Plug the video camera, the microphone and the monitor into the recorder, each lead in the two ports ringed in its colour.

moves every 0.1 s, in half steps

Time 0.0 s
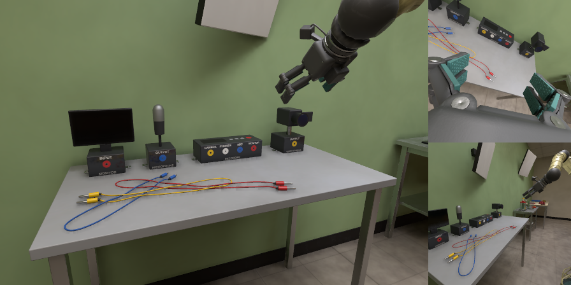C515 R554506413486559579592479532112e665415390

hold
B501500503
B504500512
B509500525
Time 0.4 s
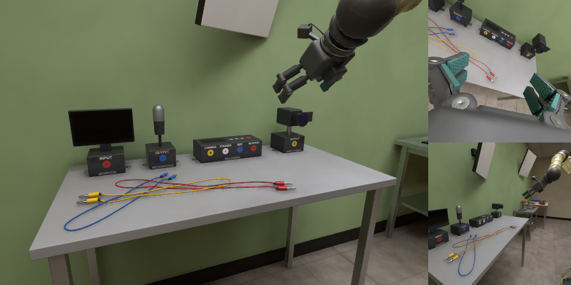C515 R552506412484559579592479534112e664415391

R496502501 B513500537
B516501547
R498500498 B519501557
B522501564
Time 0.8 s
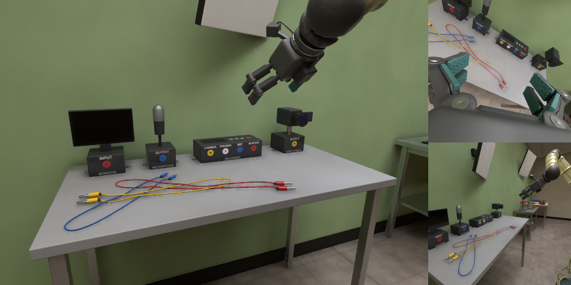C515 R529506406472559575585479548112e646415402

B524502569
R496500501 B526502574
B527502575
R500500498 B526502575
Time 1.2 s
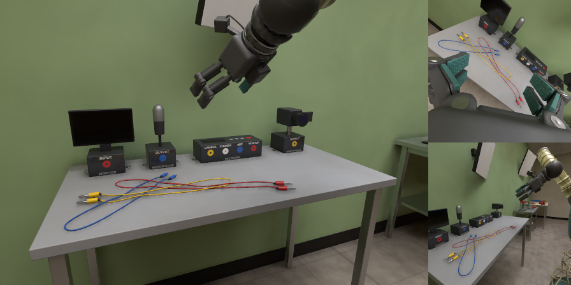C515 R498506392456559567572479566112e614415414

B525502573
B524502568
B522501561
B519501553
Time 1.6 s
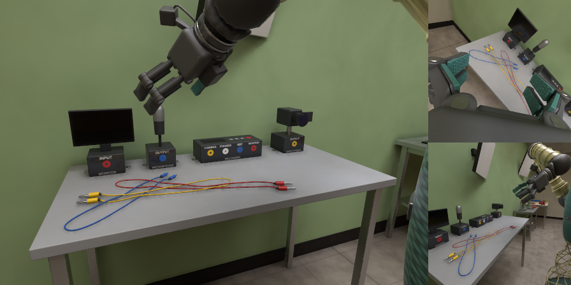C515 R478506376444559558559479578112e583415418

B516501546
B512501535
B508501523
R502498502 B503500510
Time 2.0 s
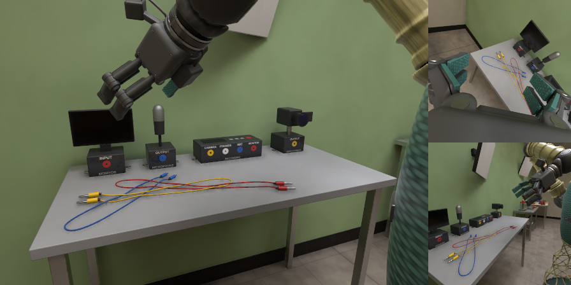C515 R466506364438559551550479584112e567415418

R505498503
hold
R500500500
hold
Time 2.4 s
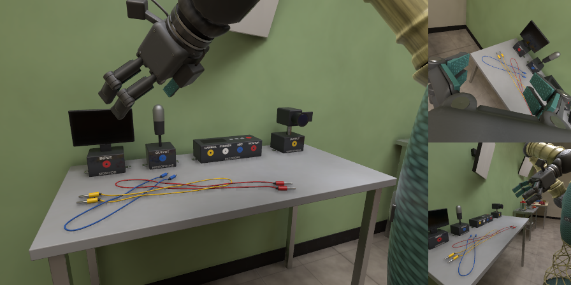C515 R466506364438559551550479584112e567415418

hold
hold
hold
R494500499500498500500
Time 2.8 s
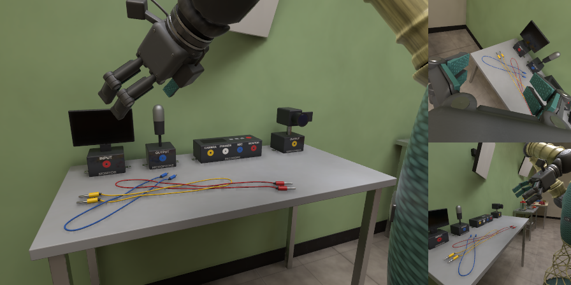C515 R466506364438559551549479584112e567415418

R485498497502494500500
R475498498502490502500e496502499
R462498496504484501500e496502499
R450496495506478501500e494504501
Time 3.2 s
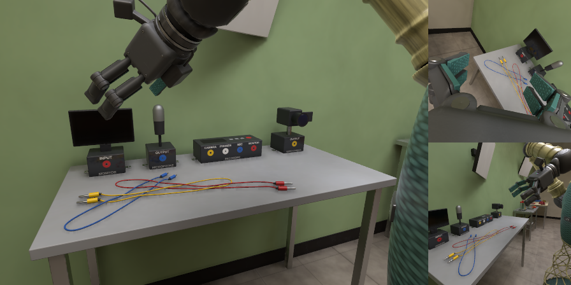C515 R460505363433558547541477588112e566415418

R439492495509474502500e490506502
R433490493511470504500e490508502
R424490493513464505500e489510505
R419488494517460504500e487510505
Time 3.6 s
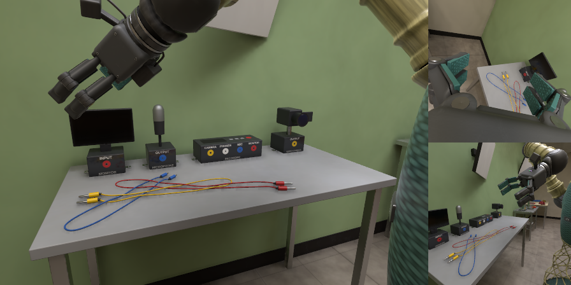C515 R446504362424553536523470593112e563417418

R415486495524456505500e487510505
R414486493528452506500e484514504
R414486493532450507500e485514506
R417488495539446508500e483516506
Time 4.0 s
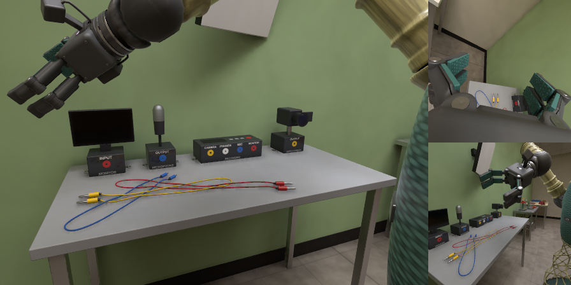C515 R425500360411544515489448585112e559419418

R421492498545444506500e481516508
R427496502549444507500e481518508
R435502505553442508500
R444512507559440505500
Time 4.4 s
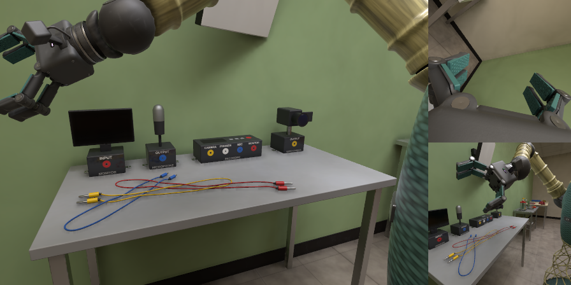C515 R410500361408538492463420548112e555423418

R453520511563440504500
R463530517566440503500
R473540527568440503500
R483546535570440500500
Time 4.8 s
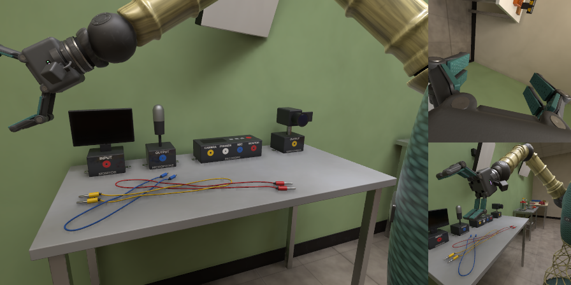C515 R402508365416546473457411483112e551426418

R494554545569440496500
R502560553569444495500
R507562566568446493500
R513560575567448489500
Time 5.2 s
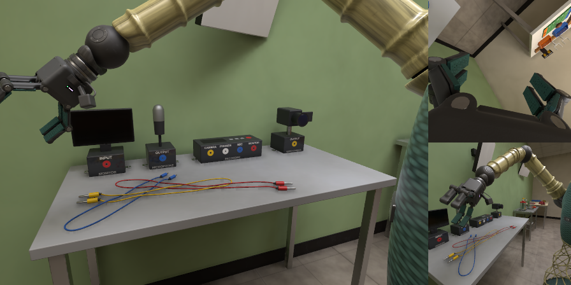C515 R403521378431566469474438426112e547430419

R519556584562452486500
R523550589558456483500
R523544593555460481500
R525538593551464480500e486506491
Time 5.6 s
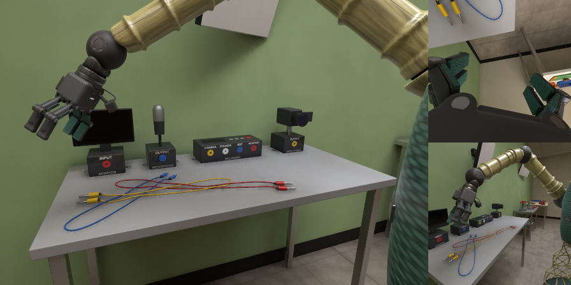C515 R407532398449584482499478402112e544431418

R526530588546468479500e489508496
R526520584541472480500
R523514575535476482500
R521510565529482483500
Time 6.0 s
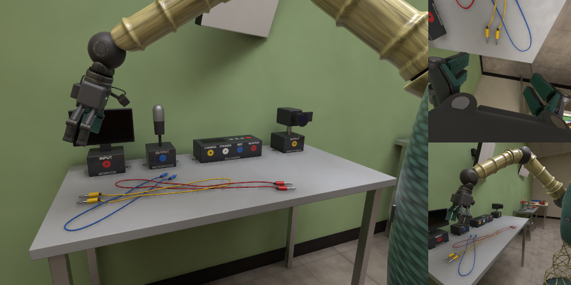C515 R413537417464593498520506402112e543433418

R516506554523486484500e493504495
R514504542518488488500e494506499
R509502529513492493500e495502497
R505498513507498496500e497500495
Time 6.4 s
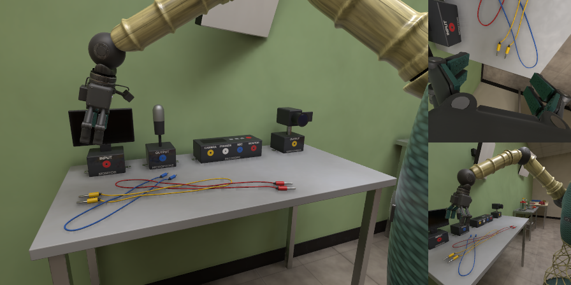C515 R415537425471595507528516405112e541434417

R503498503503500497500
R500500500
hold
hold
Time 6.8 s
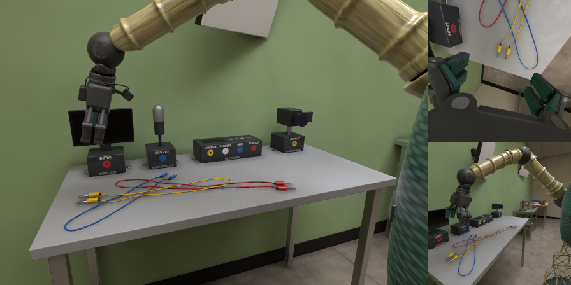C515 R415537426472596508528516405112e541434417

R499522504500500502460
R497548513501500504460
R495570522501500506460
R493576524504500507460
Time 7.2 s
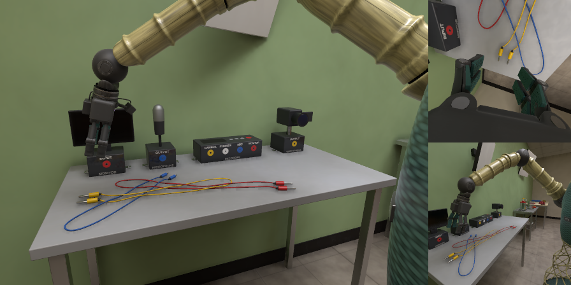C515 R415549429469595509528518406063e539438418

R494574520504500509460
R494566518504500509468
R493558516
R492544512501500504500
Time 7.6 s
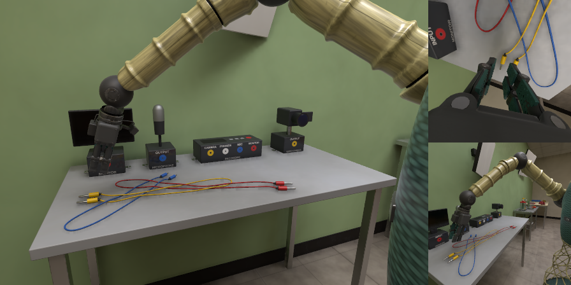C515 R413563433465593511527521406026e534444419

R495524505
hold
hold
hold
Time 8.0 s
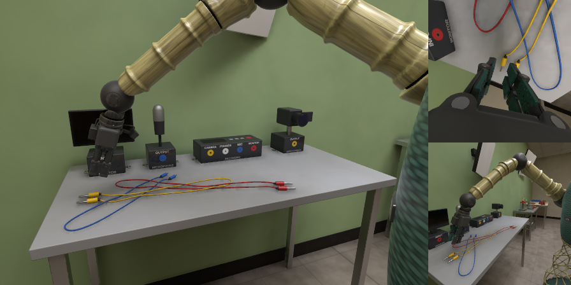C515 R413565433464593511527522406026e533445419

hold
R494510501499500494500
R491522504496500484500
R489530505495500477500
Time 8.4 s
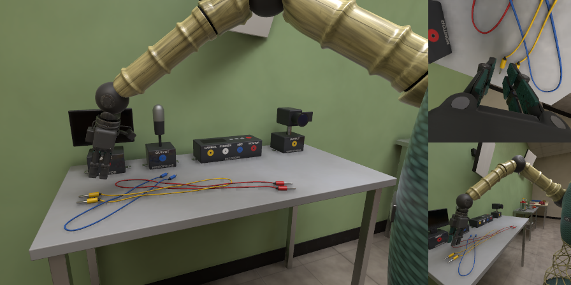C515 R411568434471595510528518406026e531449421

R490530502492500473500
R494528501491498469500
R496530501491498469500
R496534501492500473500
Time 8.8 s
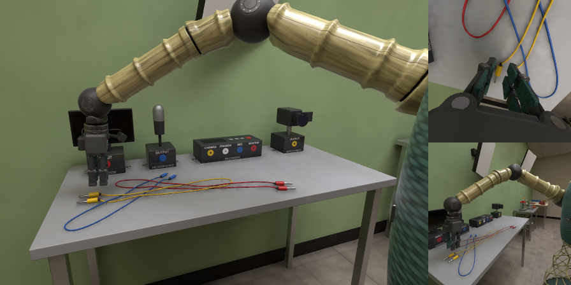C515 R410574434493600503532505405026e523464422

R496536501495500479500
R498536500497498486500e478554501
R500534500
R500528502
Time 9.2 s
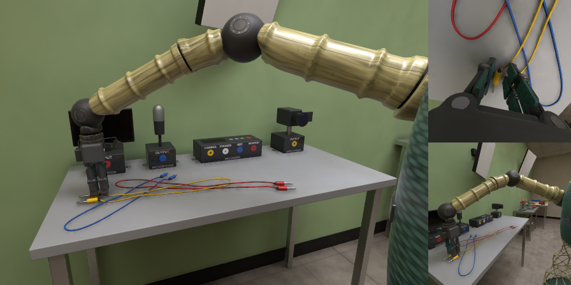C515 R409581435502600500533500405026e517476422

R500518500
hold
R500502500
R500500500500500500474
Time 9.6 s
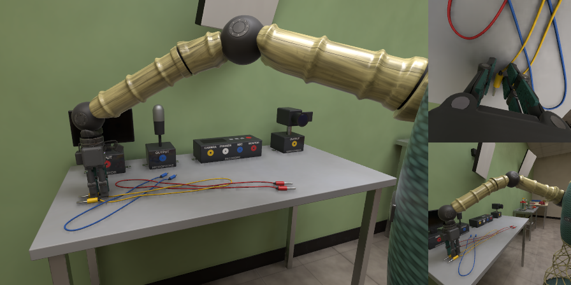C515 R409584435502600500533500405026e517477422

hold
hold
hold
hold
hold
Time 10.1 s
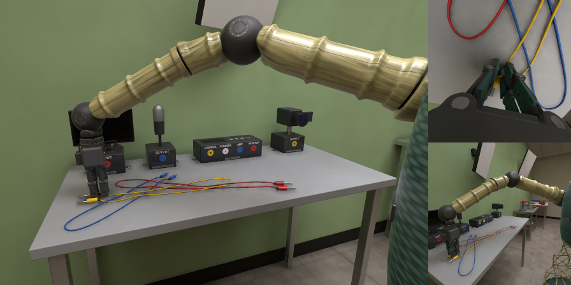C515 R409584435502600500533500405014e517477422

R509474504502502500500
R523450511502504500500
R550440523504512499500
R577446534506520499500
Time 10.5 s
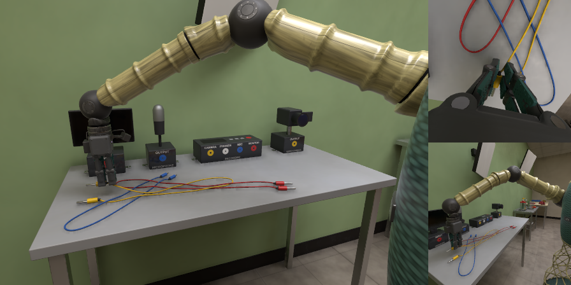C515 R417574438502600503526503404014e522467423

R594456542506524501500
R605466548507524503500e571410525
R610476549507524503500
R610482549507522503500
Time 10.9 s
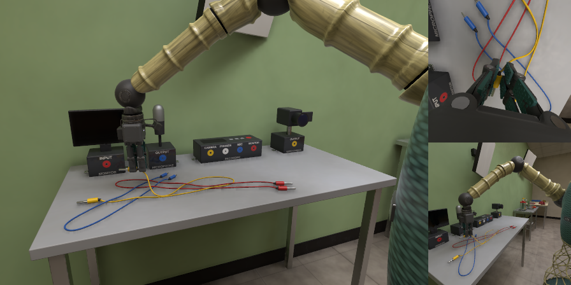C515 R437568448500600507510507401014e537447428

R610484549507522503500
R610486549505522503500
R610490551504520501500
R612492550504520501500e563452508
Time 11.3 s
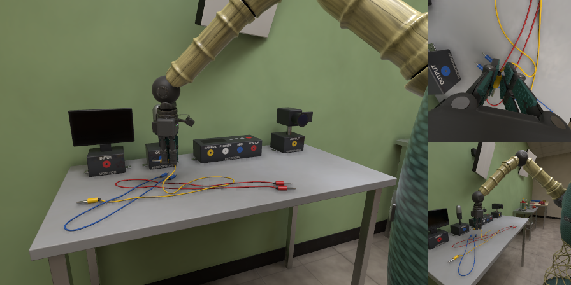C515 R464566460499599512492512401014e552433429

R610492549506522501500e561456507
R610494549506522499500e556460502
R610496551503520497500
R610498551503520495500
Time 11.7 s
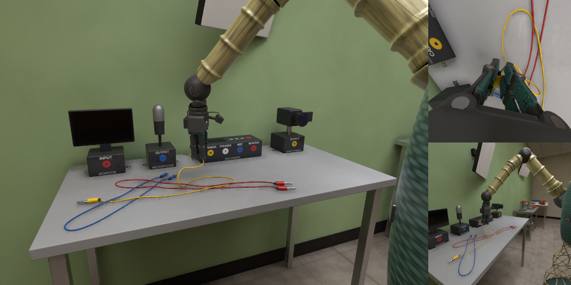C515 R489565471501599515476515404014e565424431

R610498551505520495500
R612498548505520495500
R610498549506522492500
R610500551506522492500
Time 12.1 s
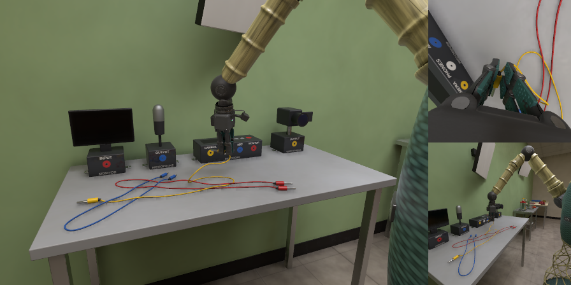C515 R513565482507598518462519410014e574418430

R610502551505520495500e533484503
R611502553507520494500e534488505
R611502553507522494500e525490502
R608502551507522494500e518492500
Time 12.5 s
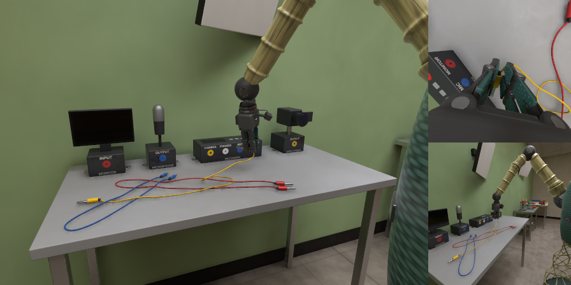C515 R538565494513597520448524418014e582415431

R608504551509522494500e515494501
R611506553509524494500e509500502
R609506555508524492500e499502504
R607506555510524490500e489508507
